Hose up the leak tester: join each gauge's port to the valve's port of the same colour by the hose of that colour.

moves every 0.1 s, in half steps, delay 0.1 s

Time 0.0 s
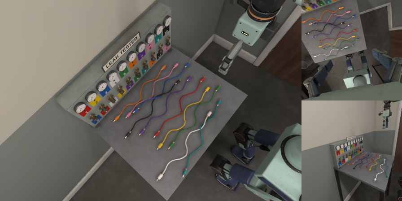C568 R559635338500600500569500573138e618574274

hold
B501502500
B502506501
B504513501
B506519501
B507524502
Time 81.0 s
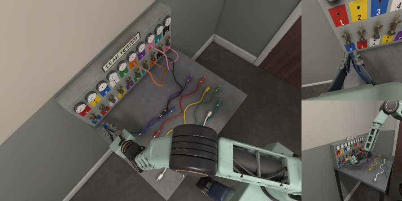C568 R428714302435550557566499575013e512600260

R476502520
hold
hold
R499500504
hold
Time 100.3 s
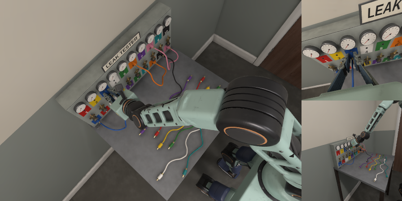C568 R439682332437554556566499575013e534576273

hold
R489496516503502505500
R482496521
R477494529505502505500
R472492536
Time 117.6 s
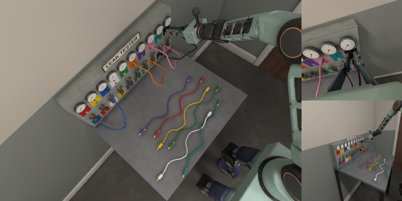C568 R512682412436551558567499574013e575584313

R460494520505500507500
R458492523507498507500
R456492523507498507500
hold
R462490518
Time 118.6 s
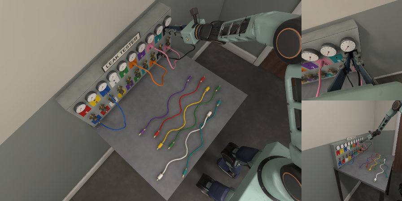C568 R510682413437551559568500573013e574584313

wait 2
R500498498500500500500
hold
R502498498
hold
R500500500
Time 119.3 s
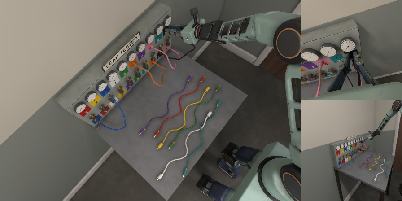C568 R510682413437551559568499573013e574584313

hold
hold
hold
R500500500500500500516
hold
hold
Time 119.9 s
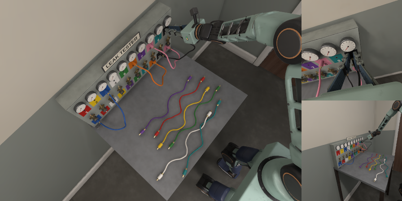C568 R510682413437551559568499573017e574584313

hold
R503498496
R514492486500498500500
R526484476
R533472461500496500500
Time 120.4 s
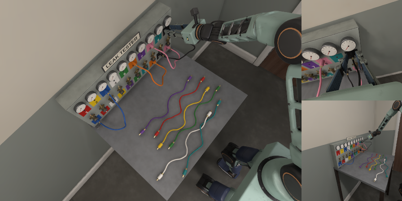C568 R511682412437551558568499574030e574583312

R528468444498492500500
R515474425498484498500
R501486409498476498500
R490496403498472500500
R484502400500470500500
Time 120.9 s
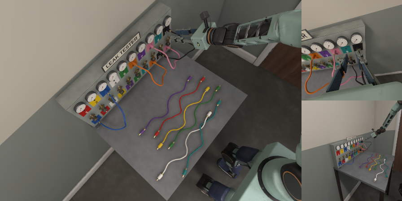C568 R517675395431552551559499580030e580572303

R482504400500470498500
R484506402498470498500
R483510406498470500500
R483514408498472500500
R482516416498472498500
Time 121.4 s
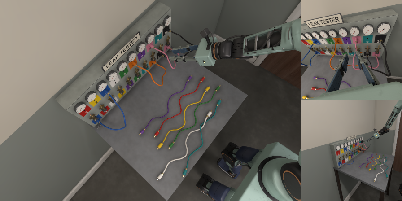C568 R513676369421552532537499593029e582567298

R479520417498472498500
R476528415498472500500
R469536410498470500500
R458548402500464498500
R450558400500462498500
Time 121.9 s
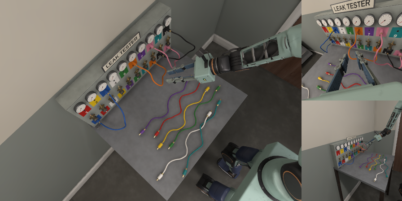C568 R507682345416553510512500599030e581568298

R445566404498462498500
R441570407498462498500
R438572410500464498500
R438574412500464498500
R441572419500468498500
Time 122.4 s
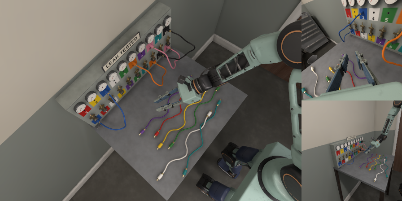C568 R492700319418555481477500597030e570580308

R445570430500472498500
R461556455502482498500
R477540478
R491520492
R498506500
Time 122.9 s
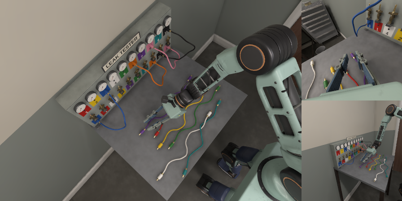C568 R480716304425556465457499590030e557594314

R502500502500500500500
hold
hold
R494500499500490500500
R486504498500478500500
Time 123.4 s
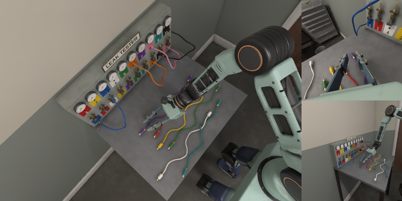C568 R480717304425556465457499591030e557595314

R475512494498466500500
R471522491498458500500
R475538490500464498500
R481548491500476498500
R489542494
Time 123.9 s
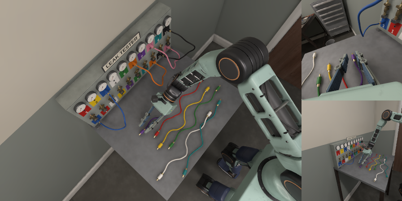C568 R474722302439556444433501574030e546605314

R496528499
R500512500
hold
hold
hold
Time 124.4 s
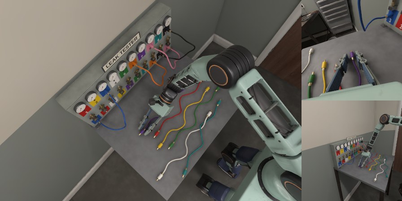C568 R473729302442556441429501571030e543612315

R500500500500500500471
hold
hold
hold
hold
hold
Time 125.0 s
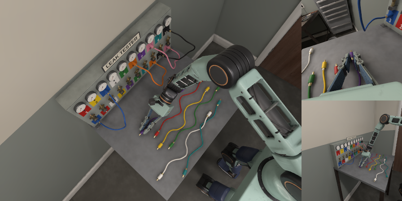C568 R473729302442556441429501571014e543612315

hold
hold
R500488500
R500466502
R504450513502510498500
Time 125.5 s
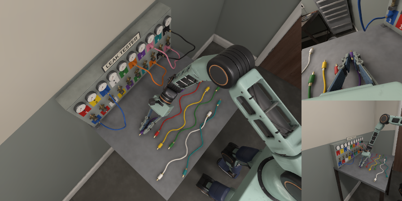C568 R473728302442556441429501571013e543611314

R510450528505528495500
R513462543505542493500e546432492
R514478551505550493500
R509490554503552494500
R505496556503552494500
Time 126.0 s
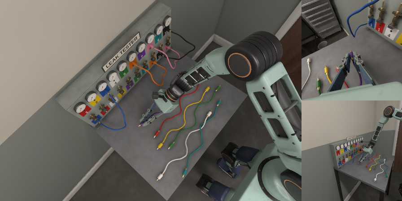C568 R475717310430561462452500588013e552595312

R499498557501552496500
R495498556500552498500
R493500556500554500500
R489500555500554502500
R487500555501554504500
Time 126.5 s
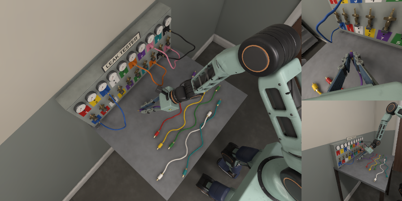C568 R474717325422563499500500600013e556590311

R487500555503554507500
R487498555505554509500
R487498553508554512500
R483498556508550512500
R472500560509544510500
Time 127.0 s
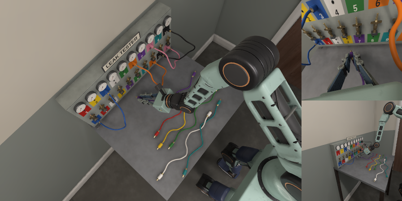C568 R471716340427557538546500589013e543592303

R464500557507530507500
R464502543
R473500528502504502500
hold
hold
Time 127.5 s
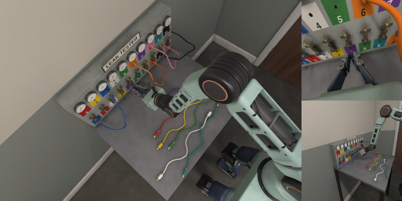C568 R463717352435552556565499576013e534598300

hold
hold
R493500505
R489500506500502500500
R488500508
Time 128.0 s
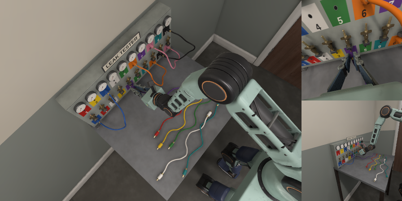C568 R462717353435551557565499576013e534598300

R491500507
R490498511502500502500
R488496512
R488494510502500502500
hold
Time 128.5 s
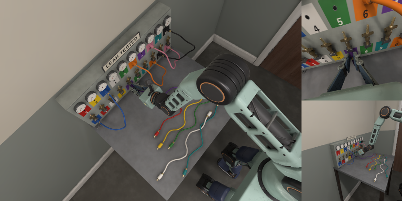C568 R460717355436551557566499575013e533599299

R493494507
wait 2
R486492512503500505500
R481492517505502505500
R474488524505502505500
R469486529507500507500
R466486531
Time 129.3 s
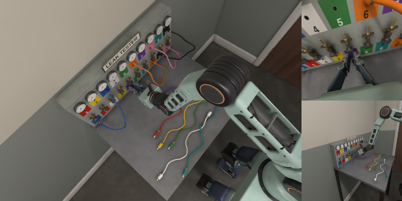C568 R459717355436551558567499575013e532600299

R471486530
R469486529509502510500
R471486528509502510500
R478490521505500505500
R490496511502500500500
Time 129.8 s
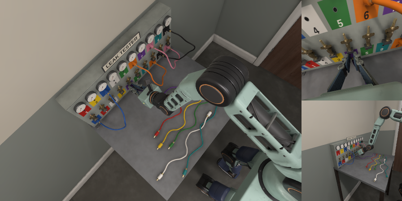C568 R459717356436550558567499575013e532600299

R495498505500500500500
R500502500500500500500
hold
R500502500
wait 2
R502502500498500500516
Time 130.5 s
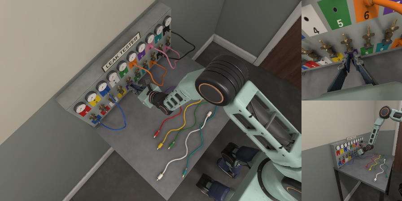C568 R459717356436551558567499575013e532600299

hold
R500500500500500500500
hold
R507494493
R521484481
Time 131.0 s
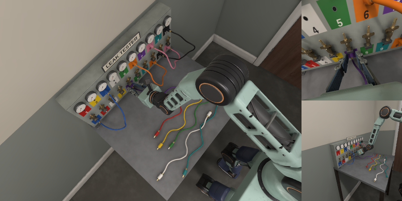C568 R459717355436552557567499575029e533600299

R541470462500506500500
R562460445500514500500
R580464436500524498500
R592478436498534498500
R592488445498538498500
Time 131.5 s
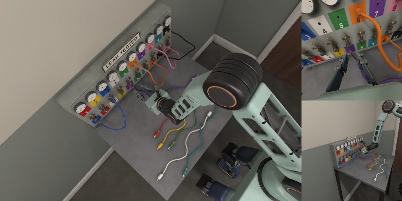C568 R472709345442552563573499568029e534588292

R588492460500538498500
R589494478500538500500e496486477
R594494494498538500500e504488488
R599492515498542498500e509486495
R604490534498546498500
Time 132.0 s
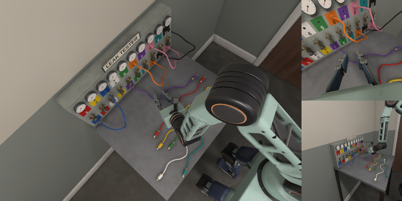C568 R497707336467553578592500540029e533583283

R609490551498548500500
R608488559498548500500
R602490560498546500500
R594492558498542500500
R571502548498530500500
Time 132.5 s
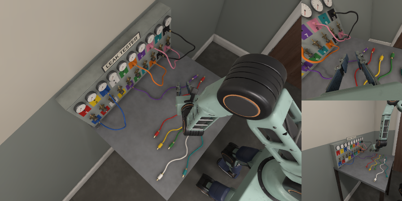C568 R525704348502554584600500498029e539579285

R537516533500516498500
R512522514500506498500
R501512504
hold
hold
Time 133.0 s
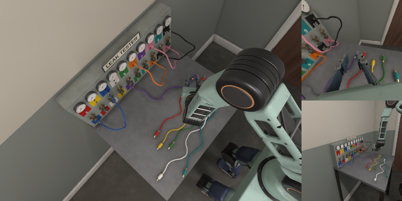C568 R535706356515555582599499483029e539582289

hold
hold
R501506506500508500500
R502514514500520500500
R502522523500532500500e485534520
R506528527500542500500
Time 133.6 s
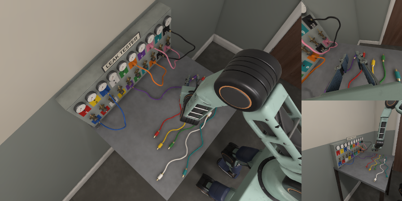C568 R535708357520555581597499477029e538583290

R507534532500546502500
R507536532500544502500
R509542532500544500500
R511546532500540500500
R508550524500530500500
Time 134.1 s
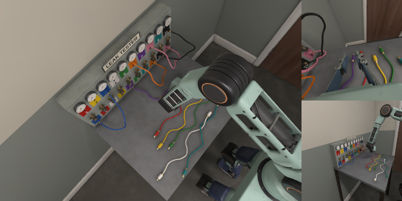C568 R537717365551555566580499440029e533599299

R508548515500518500500
R503538507500508502500
R499524504
R500510502
R500504500
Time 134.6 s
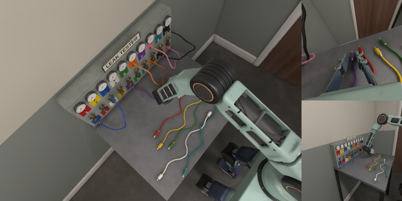C568 R539728369561555557569499427029e531612305

hold
R500500500500500500500
R500500500500500500490
R500500500500500500490
R500500500500500500490
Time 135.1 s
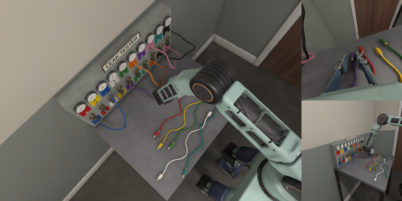C568 R539728369561555557569499427028e531613305

R500500500500500500476
hold
hold
hold
hold
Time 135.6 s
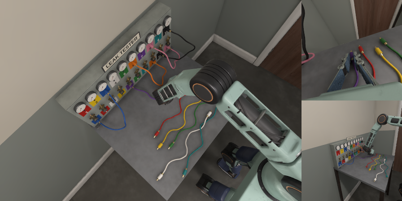C568 R539728369561555557569499428014e531613305

hold
hold
R500496500
R500478500
R498452500502496498500
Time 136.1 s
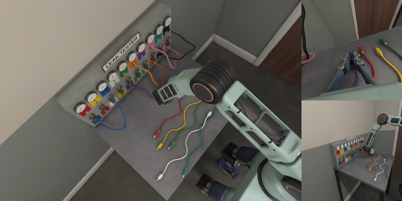C568 R539727369561555557569499428013e531612305

R491428494505482497500
R482414489507466493500
R476412486510454491500
R474420487512450492500
R472426487511448494500
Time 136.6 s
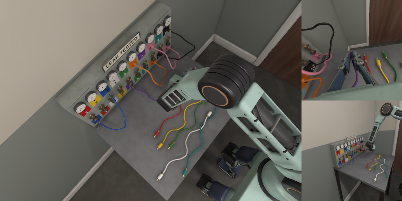C568 R534707367544549575586500450013e533595296

R468428485509448495500
R466428484507448497500
R464432488506448499500
R459436489504446501500
R459442491502446500500
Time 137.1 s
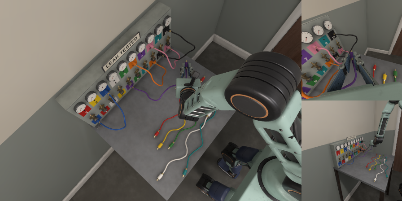C568 R525688363503543590600500497013e541576283

R454448494500446500500
R450454496498446500500
R448464497494446497500
R443470499494446497500
R441474500492446497500
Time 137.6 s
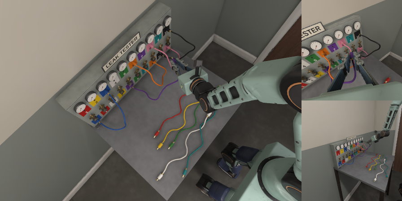C568 R512676362460545580589499545013e558563280

R441480502491446494500
R435492511491448492500
R433506525493456493500
R435524538495472493500
R442534545
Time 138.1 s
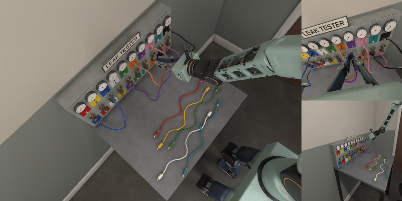C568 R495675364434554553562499578013e570563286

R448534546
R455528541
R466518531
R476508520
R486502510
